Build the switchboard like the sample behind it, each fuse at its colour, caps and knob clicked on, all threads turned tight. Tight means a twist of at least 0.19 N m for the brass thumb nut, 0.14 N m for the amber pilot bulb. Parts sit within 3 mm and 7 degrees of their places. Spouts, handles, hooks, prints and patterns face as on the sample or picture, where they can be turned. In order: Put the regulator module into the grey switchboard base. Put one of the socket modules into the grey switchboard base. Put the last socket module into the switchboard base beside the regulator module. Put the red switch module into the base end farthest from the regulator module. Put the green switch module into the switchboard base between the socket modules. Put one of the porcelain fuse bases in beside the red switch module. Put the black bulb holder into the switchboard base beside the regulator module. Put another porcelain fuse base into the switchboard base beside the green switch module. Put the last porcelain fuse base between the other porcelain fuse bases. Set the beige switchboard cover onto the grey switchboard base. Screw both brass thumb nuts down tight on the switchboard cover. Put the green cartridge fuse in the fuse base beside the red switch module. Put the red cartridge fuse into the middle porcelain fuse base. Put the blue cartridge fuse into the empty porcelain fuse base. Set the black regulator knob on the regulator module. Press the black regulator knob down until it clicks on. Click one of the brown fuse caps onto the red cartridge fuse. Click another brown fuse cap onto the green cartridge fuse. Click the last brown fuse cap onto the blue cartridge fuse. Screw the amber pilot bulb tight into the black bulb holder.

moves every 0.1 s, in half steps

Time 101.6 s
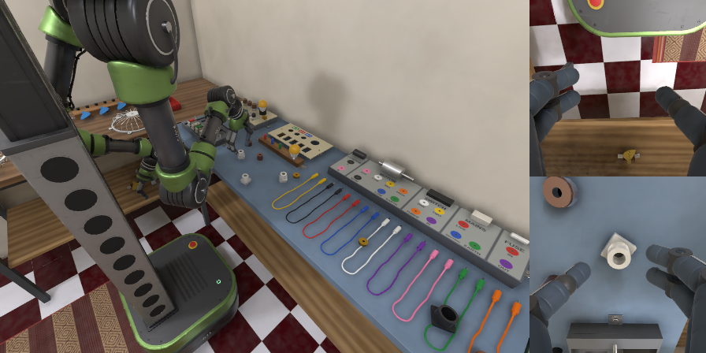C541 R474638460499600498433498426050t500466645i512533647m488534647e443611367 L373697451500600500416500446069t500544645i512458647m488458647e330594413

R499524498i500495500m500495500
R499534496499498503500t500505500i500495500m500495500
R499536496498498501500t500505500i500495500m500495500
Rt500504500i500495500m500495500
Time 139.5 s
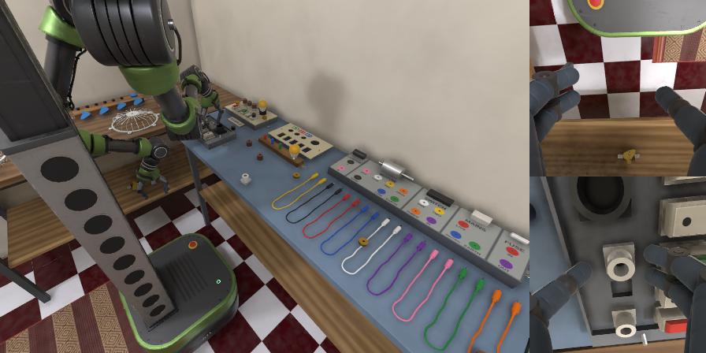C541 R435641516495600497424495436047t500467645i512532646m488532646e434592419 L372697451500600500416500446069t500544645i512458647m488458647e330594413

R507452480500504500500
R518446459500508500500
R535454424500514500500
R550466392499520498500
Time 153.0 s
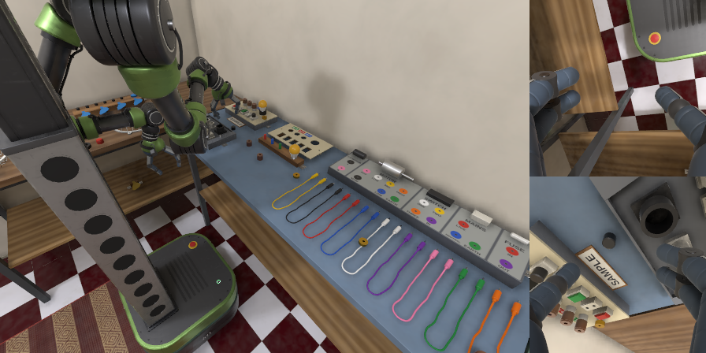C541 R457626510506596529401510488069t500456646i512542647m488543647e439599408 L397660457535593496411532468069t500544645i512458647m488458647e324589410

R584502452574598518500 L587378520511538457500
R583504455572596525500 L592396520512544459500
R586504456570596531500 L598418520513552463500
R586504456567596538500 L608432524517558466500
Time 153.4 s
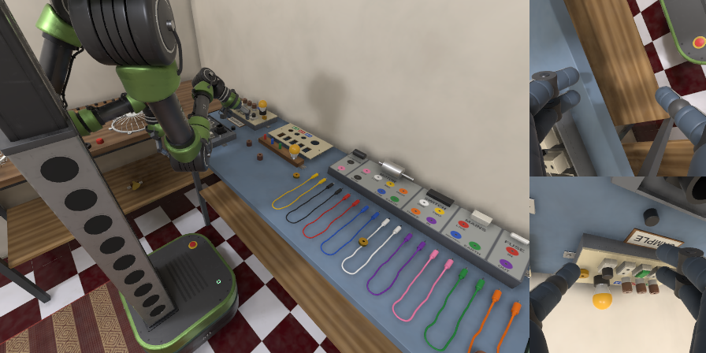C541 R470626504518580557409492540069t500456646i512542647m488543647e442605395 L411642460554584491416553490069t500544645i512458647m488458647e326592412

R590502454563596546500 L621436534521558466500
R591502454559594557500 L627430545526554466500
R593502453555592564500 L630424552528548468500
R596500454549588571500 L624426553529540469500
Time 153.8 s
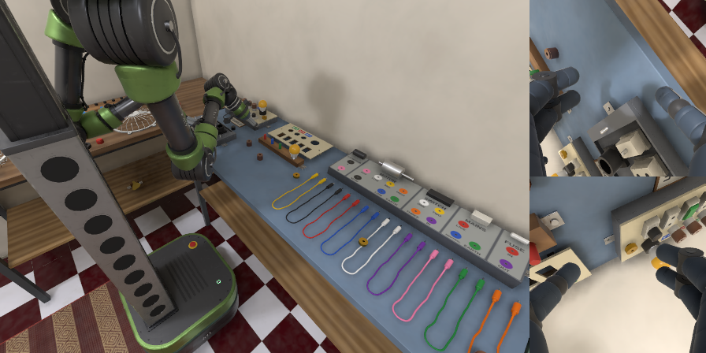C541 R485626498531566569446453569069t500456646i512542647m488543647e445607388 L431631466564575483428566522069t500544645i512458647m488458647e337602424

R600502453545586577500 L613436548527532475500
R600500453541582583500 L608456546523528482500
R601500452539580588500 L614480550520526492500
R603498451536576591500 L627500556519526499500
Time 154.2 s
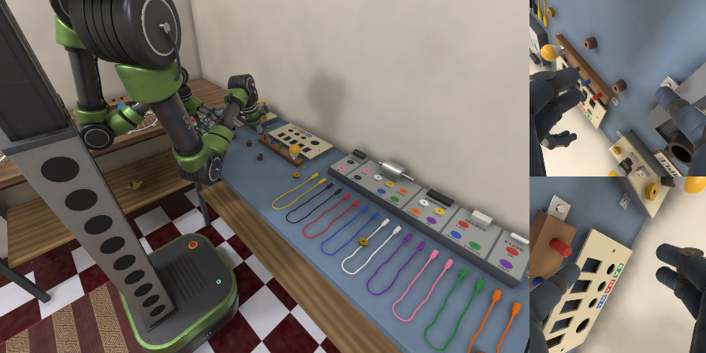C541 R500626491535564569505425566069t500456646i512542647m488543647e451608387 L449623474569570481441569542069t500544645i512458647m488458647e352609436

R605498450536574593500 L639516559517524506500
R607500450537572595500 L645522564518522508500
R607498450537570595500 L648522567519520510500
R609498449537570595500 L648520567520516507500
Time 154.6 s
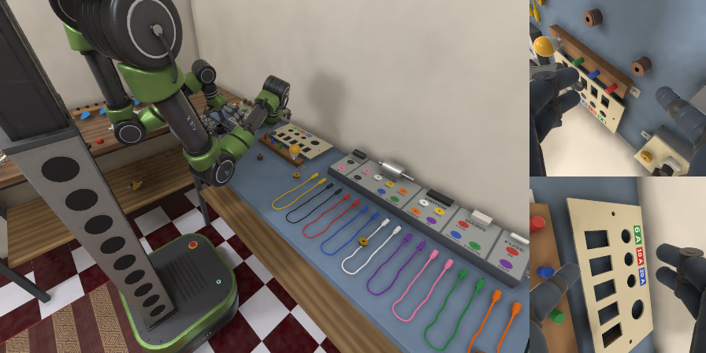C541 R517627483529567569564433537069t500456646i512542647m488543647e460606386 L471626484563574479445563556069t500544645i512458647m488458647e375611449

R610498446533570596500 L647516569523514504500
R613498447530570598500 L645518570528514500500
R614498447521570599500 L644518573532514498500
R610498451504572597500 L641526574533514498500
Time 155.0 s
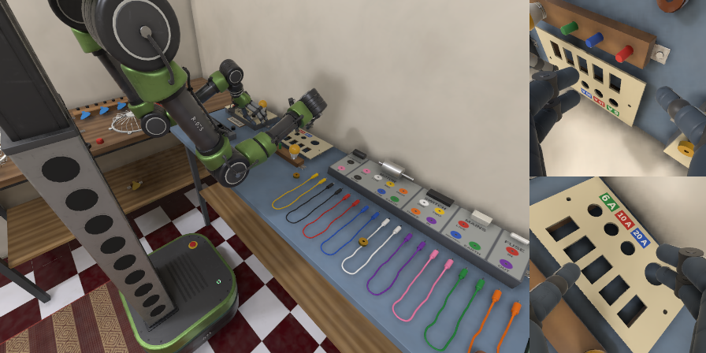C541 R535626475520568570596474497069t500456646i512542647m488543647e471604384 L494628495560578484449553568069t500544645i512458647m488458647e395608458

R603502456482572597500 L634532574537514496500
R589504463457568592500 L614534567535514495500
R575508471435564586500 L586528555532514494500
R560512479425560572500 L555520536522510496500
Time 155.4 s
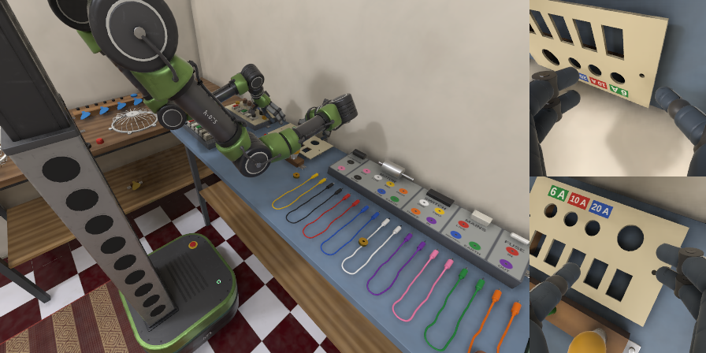C541 R550628469505585552590519461069t500456646i512542647m488543647e487596388 L514633506561579493456541580069t500544645i512458647m488458647e408602462

R547518482426556557500 L527516520514506497500
R534522487440550538500 L507512508
R520522490456542524500 L498508501
R510520492472530511500
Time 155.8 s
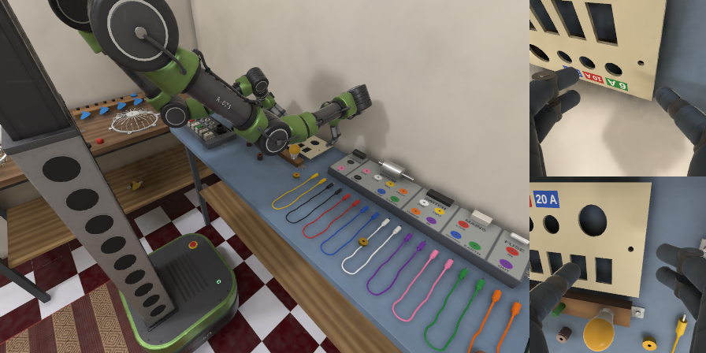C541 R557631466490597520569521431069t500456646i512542647m488543647e498585396 L518635509561579496459537583069t500544645i512458647m488458647e410601463

R502516495 L497504497
R499512496494508500500
hold
R497504499
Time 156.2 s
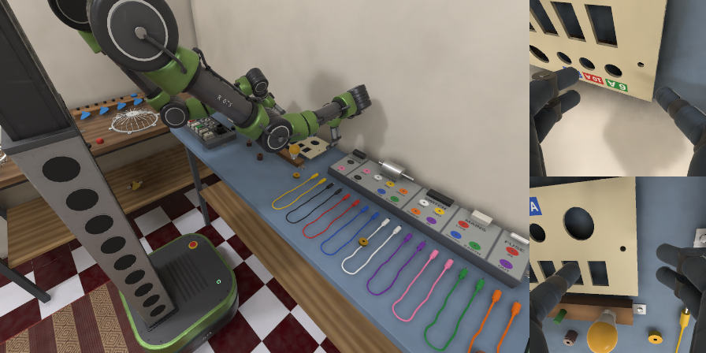C541 R558634465489598514563518424069t500456646i512542647m488543647e499584397 L518635509562579496459537583069t500544645i512458647m488458647e410602463

hold
hold
hold
R495500498
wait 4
L496500500
hold
hold
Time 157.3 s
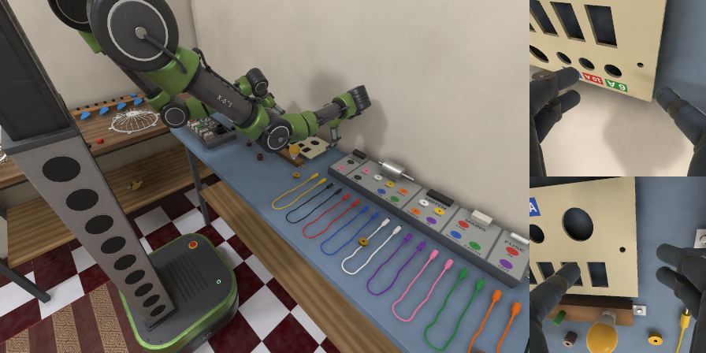C541 R558634465489598514563518424069t500456646i512542647m488543647e499584397 L518635509562579496459537583069t500544645i512458647m488458647e410602463

hold
R497504497522500519500 L496506500
R497512497539500534500 L496512501
R497526497540500536500 L496526501
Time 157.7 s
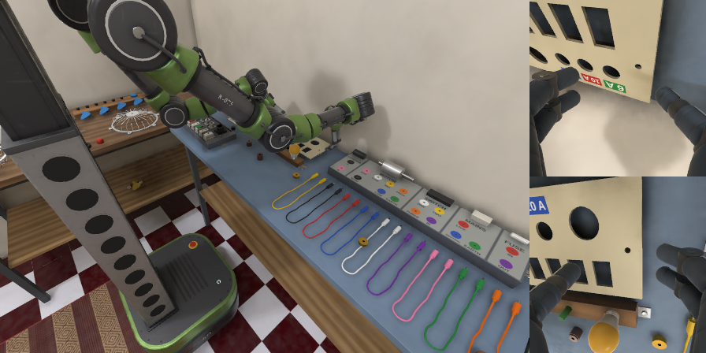C541 R558635466480595525561532427069t500456646i512542647m488543647e501583396 L517636509562579496459537583069t500544645i512458647m488458647e410602463

R494534500 L498536501
R490534502 L500538500
R486528503 L499532498
R484518504 L502522495
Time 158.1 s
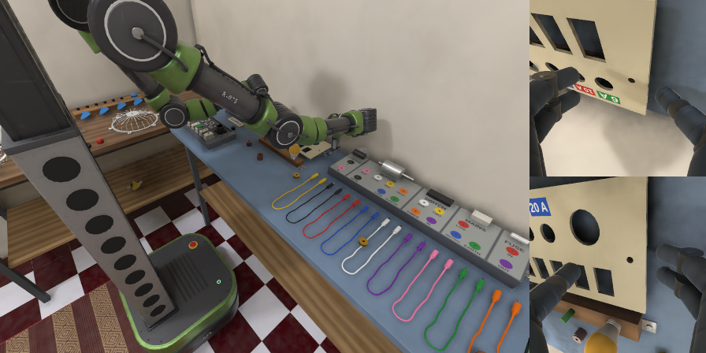C541 R557641467473591532558542430069t500456646i512542647m488543647e505579395 L518642509562579496459537583069t500544645i512458647m488458647e409602463

R483510505 L503512490
R485502506 L506506489
R483498507 L506502489
R483496507 L506500489
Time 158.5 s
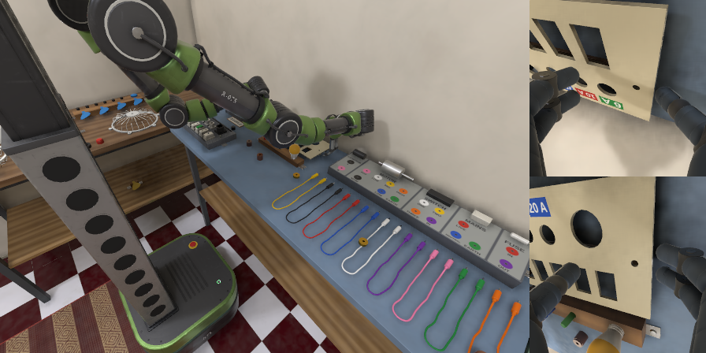C541 R556642468473591532558542430069t500456646i512542647m488543647e505579396 L519643508562579496459537583069t500544645i512458647m488458647e410602462

R483496507 L505500490
R485496506 L503500490
R488494502 L502498493
R490482502 L500484496
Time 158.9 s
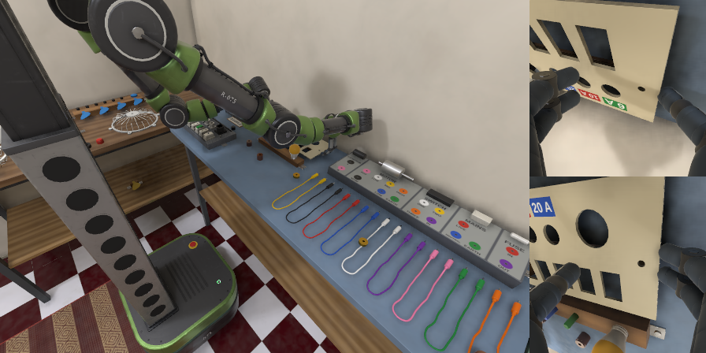C541 R555641469473591532558542430071t500456646i512545647m488545646e504579396 L520643507561579496458536583071t500546645i512458647m488458647e410602462

R491468499 L499468496
R491450499 L499450498t500497500
R491436499i500497500m500497500 L499440496t500496500
R491430499 L499432498t500495500
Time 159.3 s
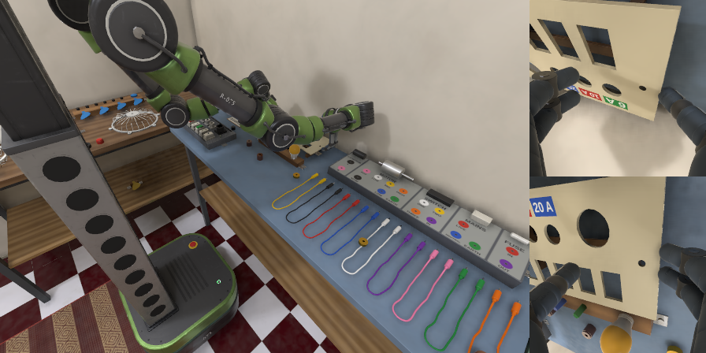C541 R555635469473591532558542430072t500456646i512545647m488545647e503581395 L520636507561579496458536583072t500547645i512458647m488458647e411601462

R492428501i500496500m500496500 L497430497
R480432504 L486430501t500494500
R464436507m500495500 L467436504
R432450514i500495500 L437450509t500494500
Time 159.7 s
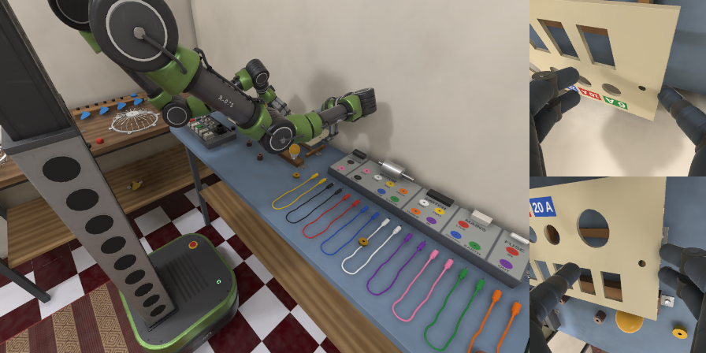C541 R553624470474591532558542430071t500456646i512545647m488545647e501583395 L518625507561579496458536583071t500546645i512458647m488458647e412601463

R405462520 L408464517t500494500
R383478524i500494500m500494500 L388480520t500493500
R372488529 L378490522
R370496529m500494500 L374498523
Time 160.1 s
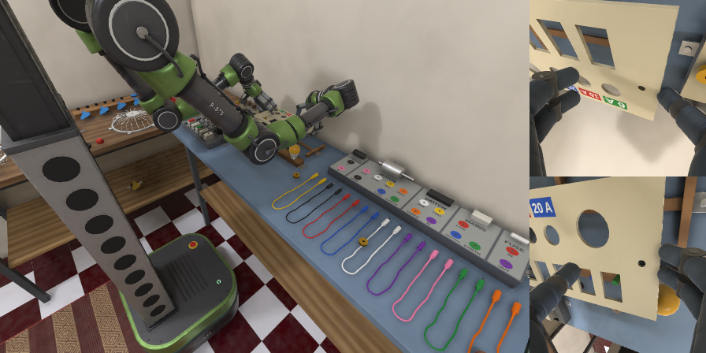C541 R536621473474591532558541430071t500456646i512544647m488544647e490592394 L501622511562579497458536583071t500545645i512458647m488458647e402605462

R369502527i500494500 L374502523t500493500
R369504527503500501500m500494500 L374504523
R369504527i500493500m500493500 L376506523t500492500
R369504527 L375506521
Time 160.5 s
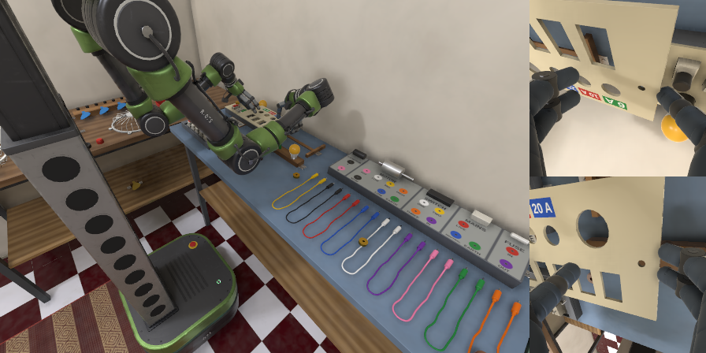C541 R517621477474591532558541430071t500456646i512544647m488544647e478599391 L482622515562579496458536583070t500545645i512458647m488458647e389609458

R369504527 L375506521
R369504527501500502500m500493500 L375506521
R369504527 L376504523
R369504527m500492500 L375506521t500492500
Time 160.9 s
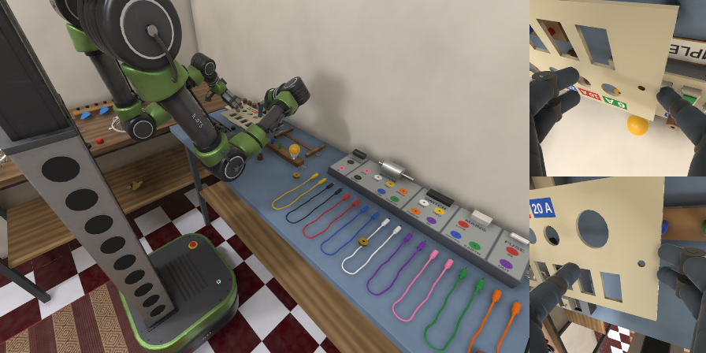C541 R498622482474591532558541430071t500456646i512544647m488544647e467604389 L462623519562579496458536583070t500545645i512458647m488458647e378611453

R369506527i500493499 L375506521t500491500
R369506527 L375506521
R369506527i500492499 L375506521
R369504527 L375506521
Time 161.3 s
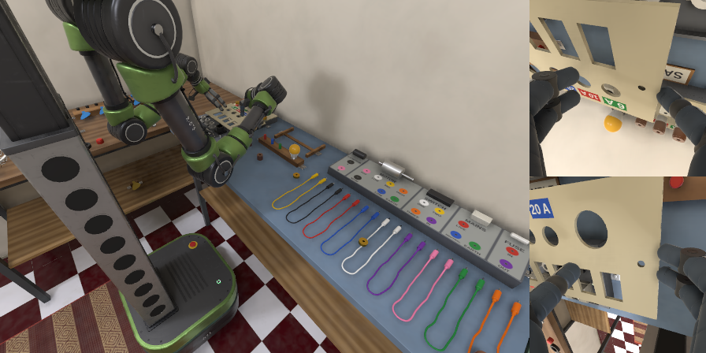C541 R479623486474591532558541429070t500456646i512543646m488544647e458607386 L443624523562579496458536583070t500545645i512458647m488458647e371611446

R369504527i500493500m500492500 L375506521
R369508527 L375508521t500490500
R371510527 L377512520
R375520525 L381522519
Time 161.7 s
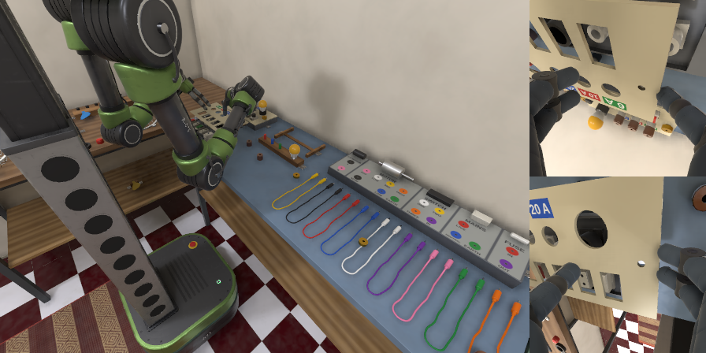C541 R459624490474591532558541429070t500456646i512543646m488544647e451608383 L424625528562579496458536583070t500545646i512458647m488458647e369611440

R385528524m500491499 L391532517t500490500
R412534517i500492500 L420538510t500490500
R444534511 L452536504
R472528505 L478528498t500489500
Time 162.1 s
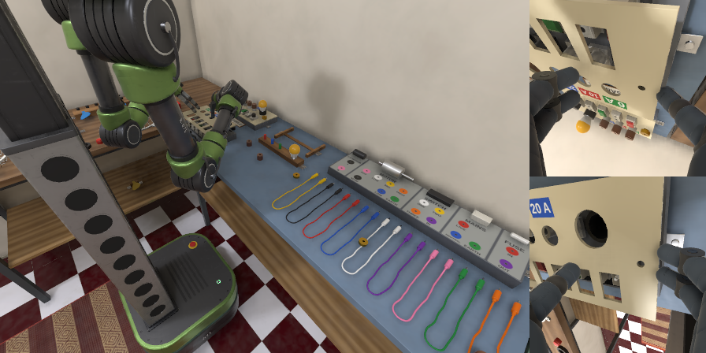C541 R447629492474591532558541430070t500456646i512543646m488543646e447609381 L411630530562579497458536583070t500545646i512458647m488458647e370611437

R488520502 L493522494
L500514494
R496506501m500491500 L502510493
hold
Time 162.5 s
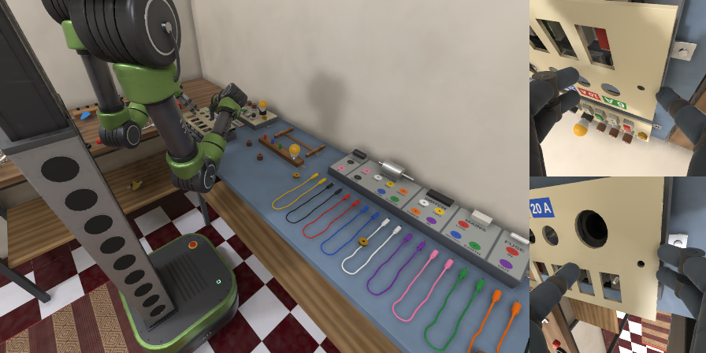C541 R446631492474591532558541430070t500456646i512543646m488543646e447609380 L411632531561579497458536583070t500544646i512458647m488458647e370611436

Ri500492501 Lt500489499
hold
hold
hold
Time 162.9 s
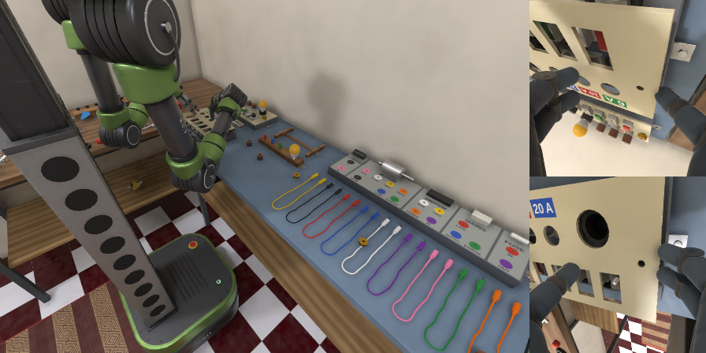C541 R446631493474591532558541430070t500456646i512544647m488544646e447609380 L411632531561579497458536583069t500544646i512458647m488458647e370611435

R496500501i500491499 L504502494
L506504493
R498502501
R498504501 L506506493
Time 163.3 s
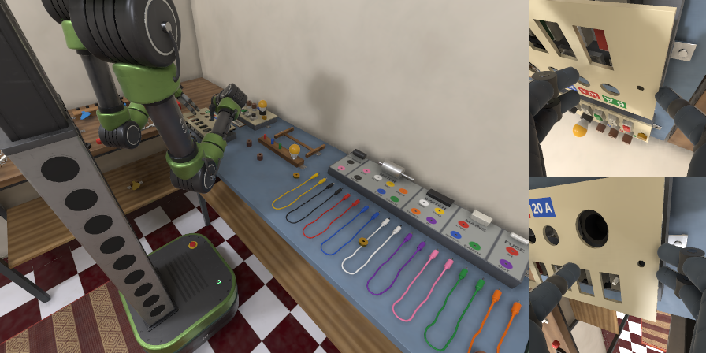C541 R447631492474591532558541430070t500456646i512543647m488544646e447609380 L411632531561579497458536583069t500544646i512458647m488458647e370611436

R498506501m500490500 L504508494t500490499
R496508501 L504512494
R496510501i500491499 L502514493
R496512501 L502516493
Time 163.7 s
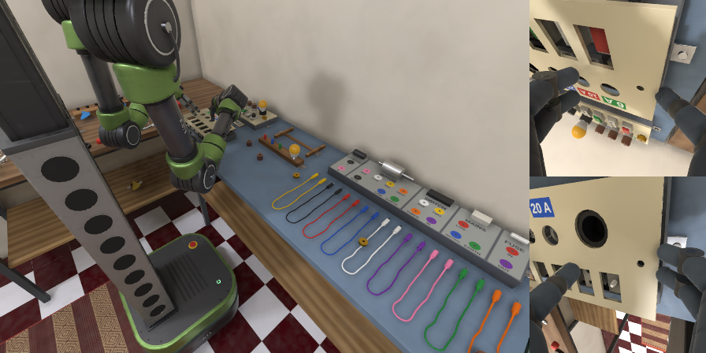C541 R447633492474591532558541430069t500456646i512543647m488543647e447609380 L411633531561579497458536583069t500544645i512458647m488458647e370610435

R496512501 L502516493t500491500
R496514501 L503518492
R496514501 L503518492
R496512501 L503516492
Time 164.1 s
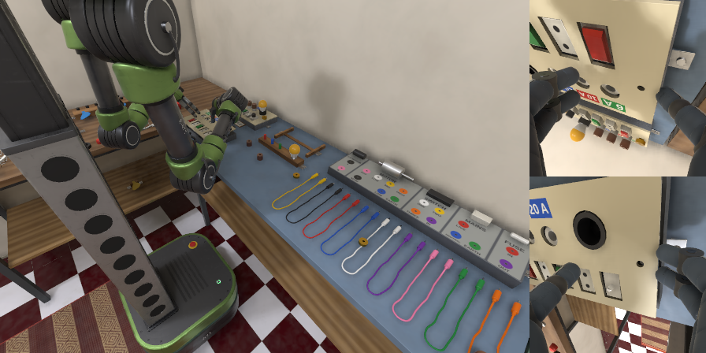C541 R447635493474591532558541430069t500456646i512542646m488543647e447610379 L411636531561579497458536583070t500545645i512458647m488458647e370610435

R496508501 L503512492
Ri500493500
hold
Ri500493500 Lt500489500
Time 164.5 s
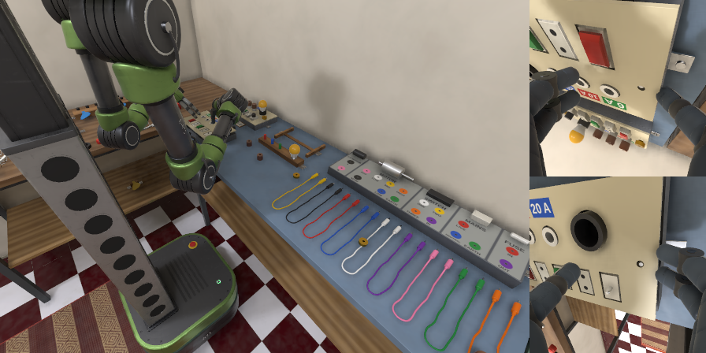C541 R447636493474591532558541430069t500456646i512542646m488543647e447610379 L411637531561579497458536583070t500545646i512458647m488458647e369610434

Rm500492499
Ri500493500
hold
R494502500 L502504493t500489499
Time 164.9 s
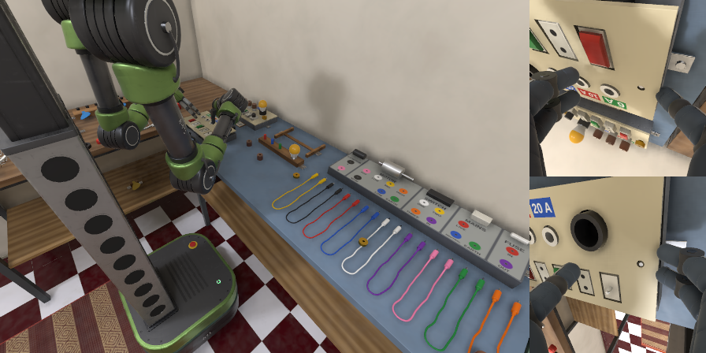C541 R447636493474591532558541430070t500456646i512543647m488543646e447610379 L411637531561579497458536583070t500545646i512458647m488458647e369610434

R494506500 L502506493
R496510500 L502512493
R496514500 L503514492
R496514501 L503516492
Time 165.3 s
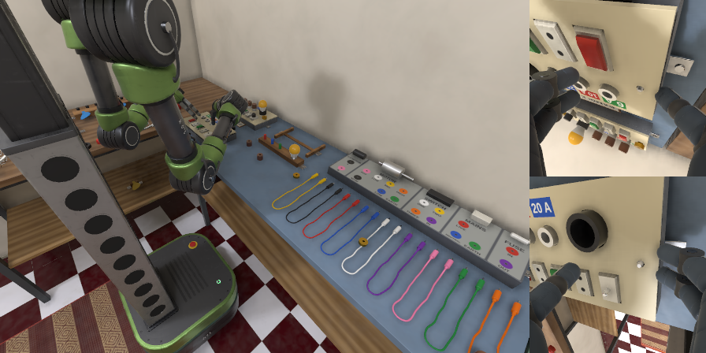C541 R447637492474591532558541430070t500456646i512543647m488543646e447610379 L411638531561579497458536583069t500544645i512458647m488458647e369610434

R496514501 L503516492
Rm500491500
hold
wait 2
R500502496t500508500i500498500m500497500 L497504499t500497500i500505500m500505500
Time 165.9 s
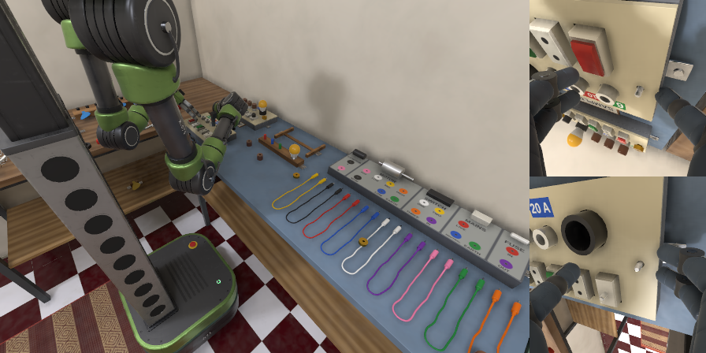C541 R447639492474591532558541430070t500456646i512543647m488543646e447610378 L411640531561579497458536583069t500544645i512458647m488458647e369610433

R505500490t500502500 L491504505t500499500
R511502483t500506499i500494500m500494500 L487502511t500499500i500505500m500505500
R514498480t500509498i500491499m500490499 L484498515i500505500m500505500
R511484483t500515498i500487499m500487499 L487484511i500501500m500505500
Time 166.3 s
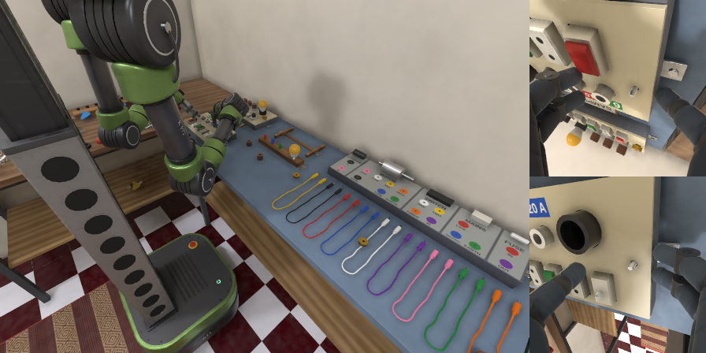C541 R448639491474591533558542430057t500464645i512538646m488538646e446610377 L410640532562579496459537583065t500543645i512460647m488463647e370610435

R508470488t500514498i500487499m500487499 L491468505t500495500i500504500m500503500
R513468484500494500500t500499502i500500501m500500501 L503448497500492500500t500479496i500516497m500514497
R525476471501486497500t500493502i500502501m500503501 L516434485501484502500t500462489i500529493m500526493
R547488443510474494500 L541438467500472504500t500499500i500502500m500499500
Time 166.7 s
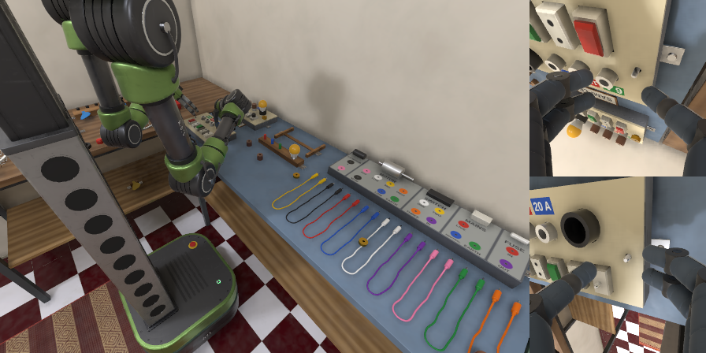C541 R450634488473591532559542431044t500470645i512531647m488531646e447610377 L410633533562579498456537582030t500523642i512475644m488477644e370611437

R568498420523462489500i500501500 L563450447500462506500t500511503
R577504406540454480500 L578468435502454506500
R578506403554452473500 L585482431503450503500t500506502m500494501
R571506408563454463500 L582492434507448497500
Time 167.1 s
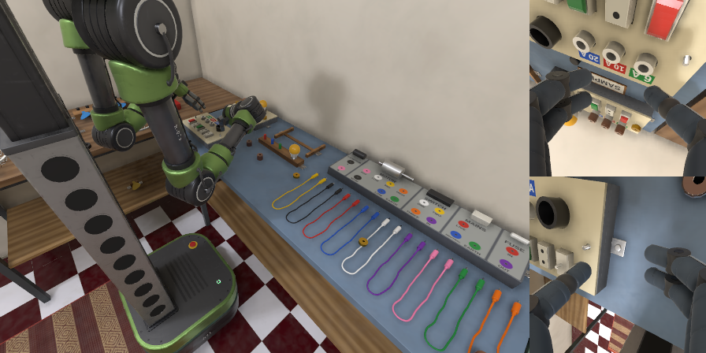C541 R461634476473587541576546454048t500467646i512532647m488532647e446611370 L421627525558581512438534570048t500533645i512469646m488468646e365610432

R566506412566458455500 L579498437512448491500
R566506416564460443500 L572502442515450483500
R565508414557462433500 L568504443517452476500
R570508410548464419500 L567506446514454469500
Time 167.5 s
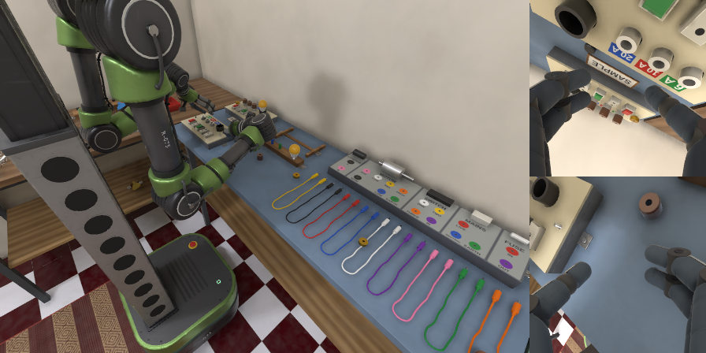C541 R472635463483574565594532487049t500467646i512532647m488532647e439611359 L433626516556576533423534553048t500534646i512468646m488468646e354608431

R576508404536466406500 L564506445511454463500
R582508397517468395500 L564506445506454459500
R588506390497472387500 L566508444502452454500
R591506387475474385500 L572506442491450450500
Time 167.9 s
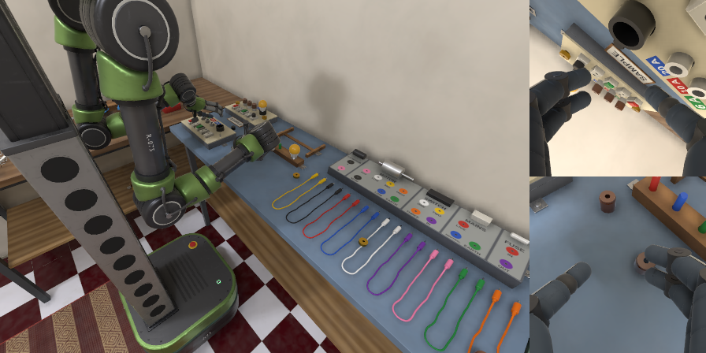C541 R485635448508566575598481506049t500467646i512532647m488532647e430610353 L443627508559562551420548535048t500534646i512468646m488468646e348607436

R592506389456478388500 L579506437481448445500
R593506391443480393500 L588506429466444445500
R592504393435480399500 L597506424450442444500
R592504393429478405500 L603504417434440446500
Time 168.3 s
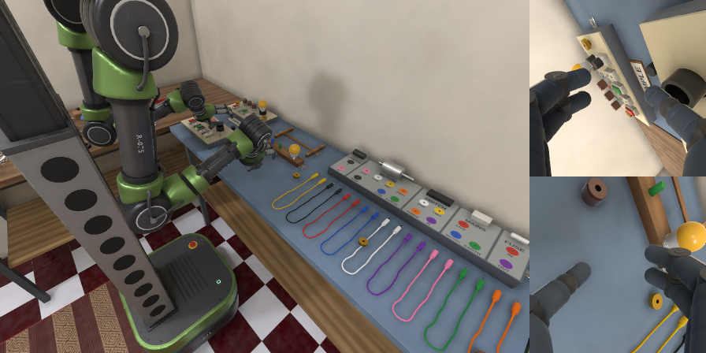C541 R500637431539569561571436528049t500467646i512532647m488532647e424608348 L457627498560552561432573504048t500534646i512468646m488468646e353609443

R594502395420476411500 L606504414421440451500
R595502392413472420500 L606502409410440458500
R599502391406466429500 L608502408404442464500
R602502387399460445500 L607500407400442470500
